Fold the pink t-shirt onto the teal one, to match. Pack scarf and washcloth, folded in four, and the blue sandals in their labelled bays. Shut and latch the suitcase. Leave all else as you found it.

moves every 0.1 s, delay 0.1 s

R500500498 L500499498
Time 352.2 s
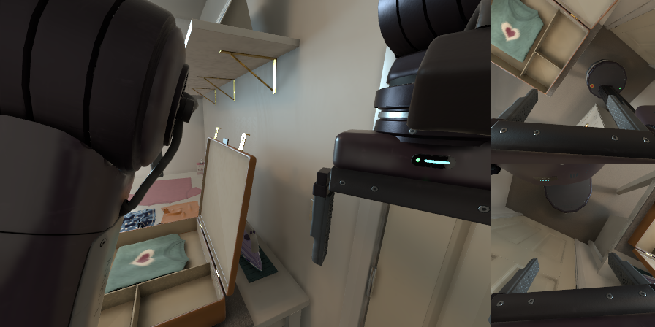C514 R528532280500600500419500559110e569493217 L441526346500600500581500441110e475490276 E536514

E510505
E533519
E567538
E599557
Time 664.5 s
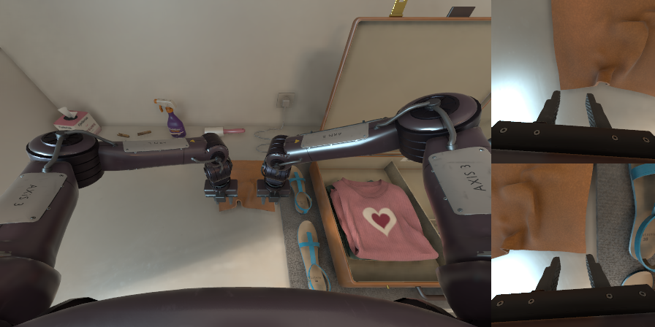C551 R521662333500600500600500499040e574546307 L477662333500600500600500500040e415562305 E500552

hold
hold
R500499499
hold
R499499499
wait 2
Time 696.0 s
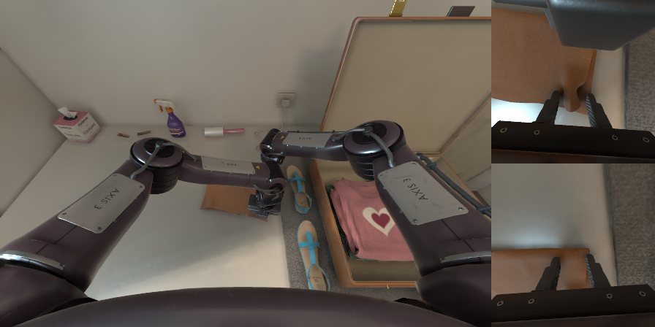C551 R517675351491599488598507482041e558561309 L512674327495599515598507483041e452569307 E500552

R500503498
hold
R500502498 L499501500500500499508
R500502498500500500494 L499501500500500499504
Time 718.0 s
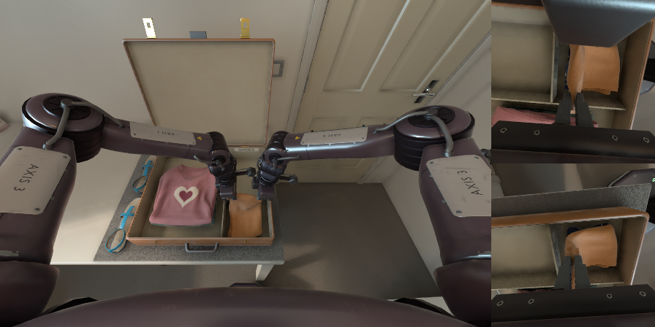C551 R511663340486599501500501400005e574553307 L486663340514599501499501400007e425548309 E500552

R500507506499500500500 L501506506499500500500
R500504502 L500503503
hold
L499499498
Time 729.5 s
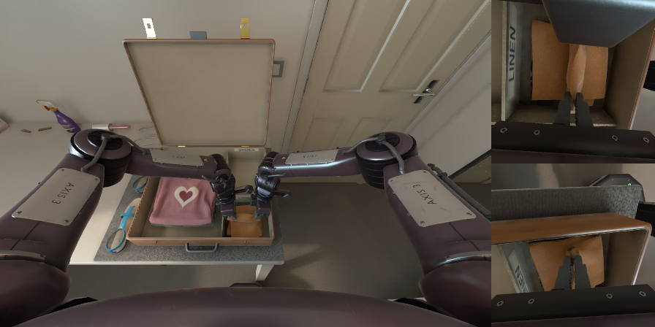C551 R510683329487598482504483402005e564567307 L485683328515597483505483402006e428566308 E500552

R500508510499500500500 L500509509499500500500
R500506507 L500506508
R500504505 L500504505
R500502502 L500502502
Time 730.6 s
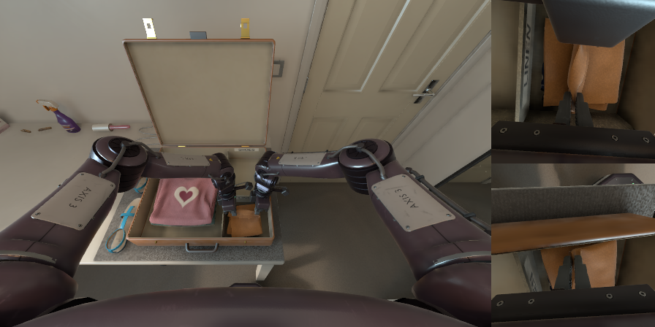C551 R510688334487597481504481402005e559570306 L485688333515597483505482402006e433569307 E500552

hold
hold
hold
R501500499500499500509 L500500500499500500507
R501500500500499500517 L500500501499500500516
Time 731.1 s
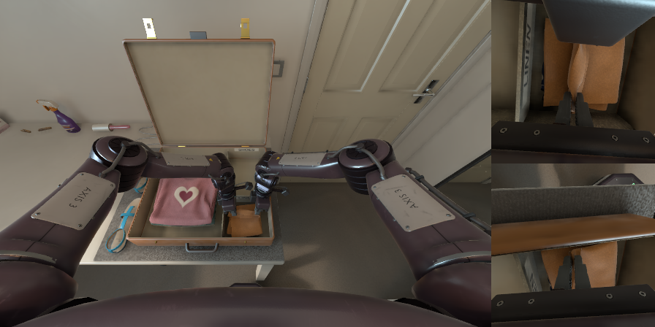C551 R510688334487597481505481402005e559570306 L486688333515597482505481402006e433569308 E500552

R500500501 L500500502
R500499502500500500521 L499500502500500500519
R500499502 L499499502
R500498502 L500498502
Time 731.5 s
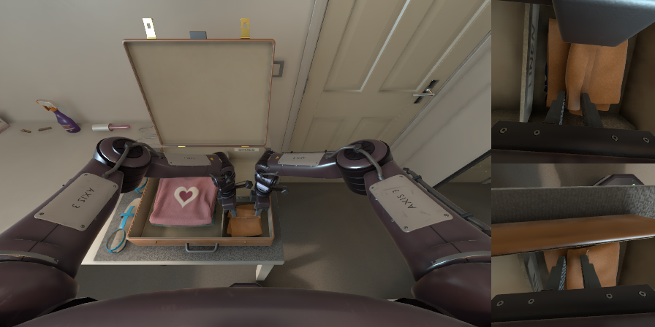C551 R510688335487597481505481402026e558571306 L485688334515597482505481402025e434569307 E500552

R501496503 L500496503
R501494505 L500495504
R500492507 L500492507
R500490509 L500489509
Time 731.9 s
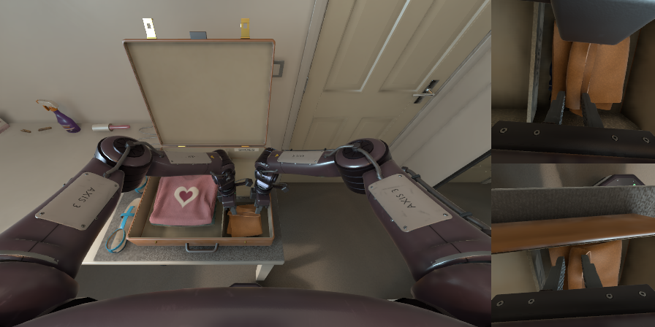C551 R510686338487597481505481402026e557570307 L486686337515597482505481402025e435568308 E500552

R500486510 L500486511
R500483510 L500483510
R500478507502500500500 L500478506502500500500
R500474501504500500500e511480504 L500474502504500500500e489480505
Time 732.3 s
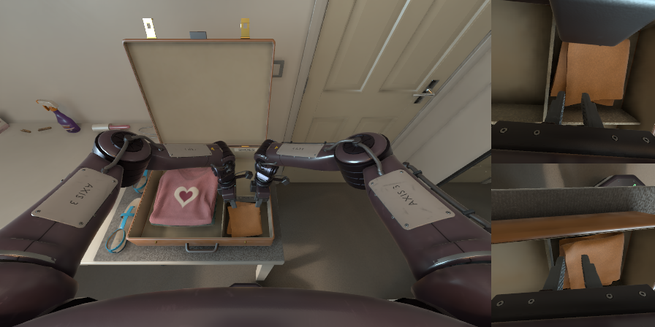C551 R510679342487597482505482402026e558565307 L486679341515597483505482402025e434564309 E500552

R501467497505501500500 L499468498505501501500
R501462493506502500500 L499462495506502501500
R500462491507502500500 L500462493507502500500
R500467490506502500500 L500467491506502500500
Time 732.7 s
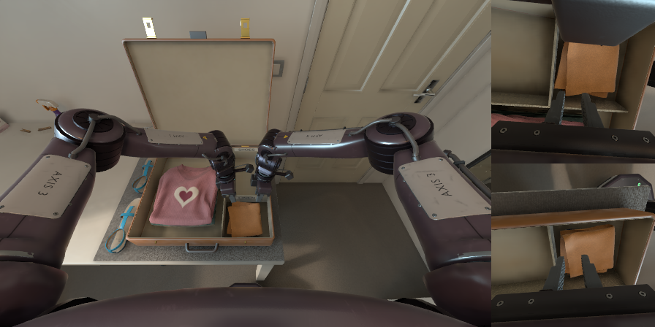C551 R510662340487599493503493400026e569554308 L485662340514599493502492400025e425552309 E500552

R500480493504501500500 L500480494504501500500
R500493497
hold
hold
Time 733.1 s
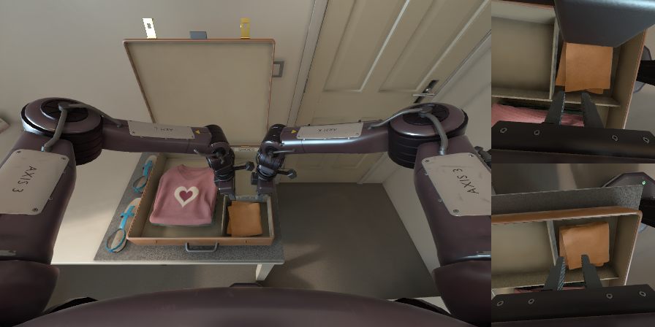C551 R510658339487599495502495400026e573551308 L486659339514599495502495400025e422549309 E500552

hold
hold
L500499497
R500499498 L500499497
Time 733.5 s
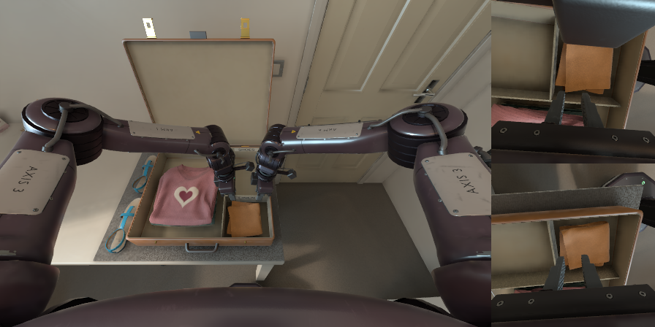C551 R510658339487599495502495400026e573551308 L486659339514599495502495400025e422549309 E500552

hold
hold
hold
B501504500
B502510500
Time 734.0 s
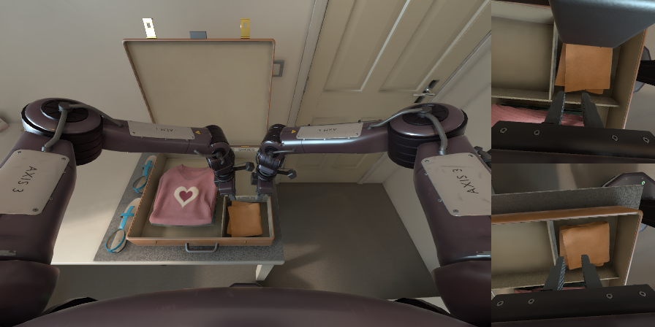C551 R509658339486599495502495400026e572551308 L485659339514599495502495400025e421549309 E500552

B503517500
B505524500
B506530500
B507536500
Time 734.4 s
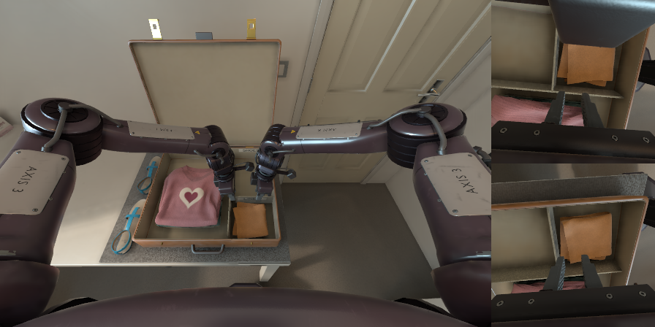C551 R509658339486599495502495400026e571551308 L485659339514599495502495400025e421549309 E500552

B509542500
R500499498 B510547500
B510551500
B511555500
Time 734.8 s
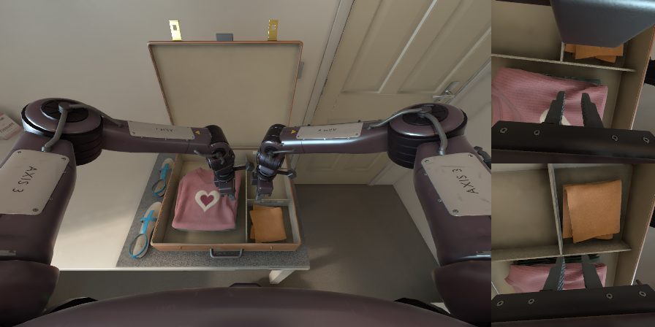C551 R509659339486599495502495400026e572551307 L485659339514599495502495400025e421549309 E500552

B512559500
B512561500
B513563500
B513564501
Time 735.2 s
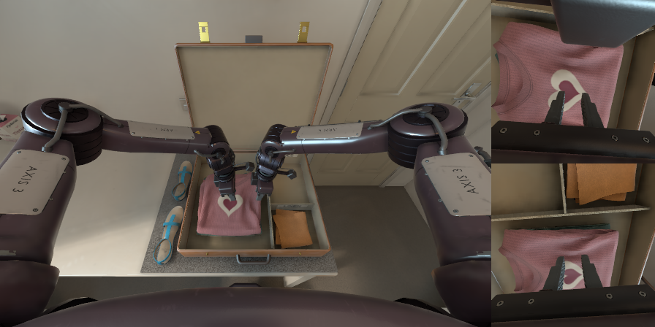C551 R510658339487599495502495400026e573551308 L486659339514599495502495400025e422549309 E500552

B513565500
B513564500
B513563500
B512561500
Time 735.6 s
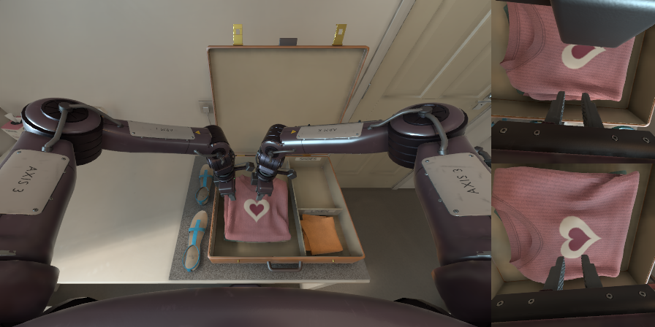C551 R510658339487599495502495400026e573551307 L486659339514599495502495400025e422549309 E500552

B512558500
B511554500
B510551500
B509546500
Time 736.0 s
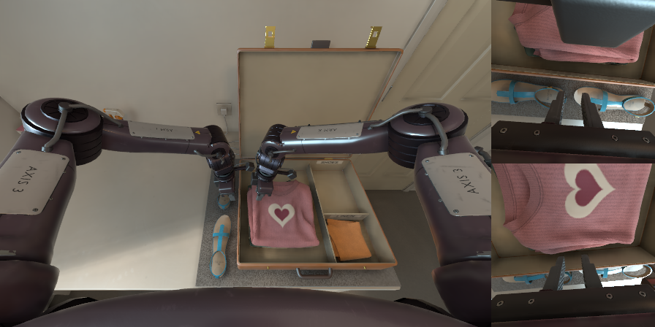C551 R510658339487599495502495400026e573551307 L486659339515599495502495400025e422549309 E500552

B508541500
B507536500
B506529500
B505522500
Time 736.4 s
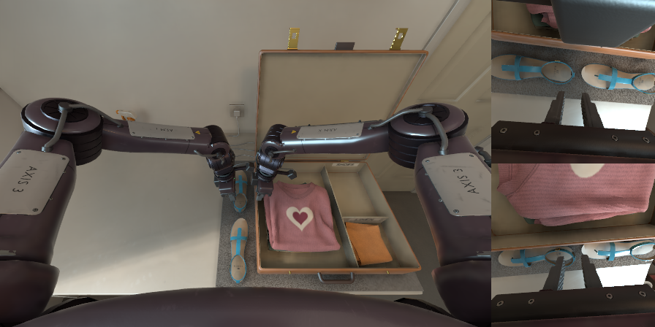C551 R510658339487599495502495400026e574551307 L486659339515599495502495400025e423549309 E500552

B504516500
B502509500
hold
hold
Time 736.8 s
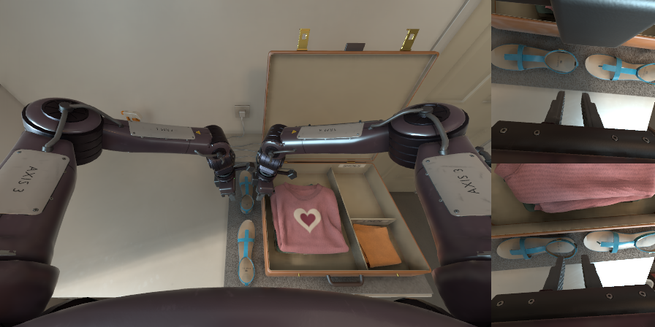C551 R510658339487599495502495400026e574551307 L486659338515599495502495400025e423549308 E500552

R501498501501497499500 L500497493501503501500
R500496506502494498503 L498496488503507502503
R498495509502491498500 L496496484504510503500
R498494511503489497504 L495495481504512503504
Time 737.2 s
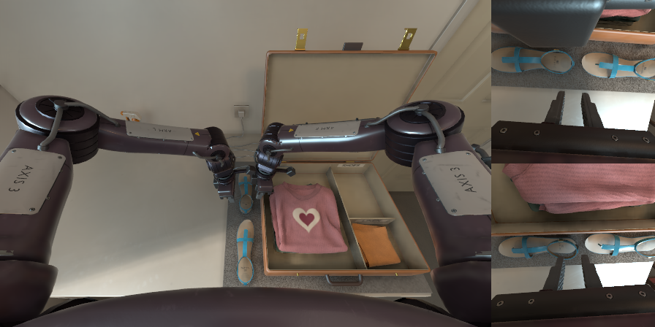C551 R509657342489599496510497401026e570549308 L485658335511599497493498400025e421547309 E500552

R499494511503488497500 L496494480504513504500
R499494510503488497500 L498494480504513504500
R499495510503488497500 L499494480505513504500
R500495510503489497503 L499495481505513504503
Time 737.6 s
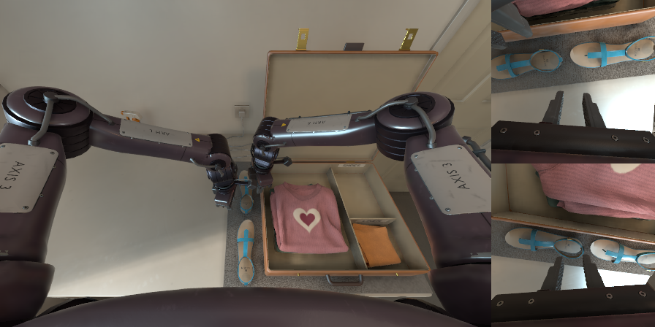C551 R509655347494600499528500404030e564546309 L484655326506600502473504404029e421543308 E500552

R499495509503489497500 L500495482504512504500e509490502
R498495509503488497500 L501495483504512504500
R497496508503488497500 L502495484505513504500
R497496507503488498500 L503496484504513504503
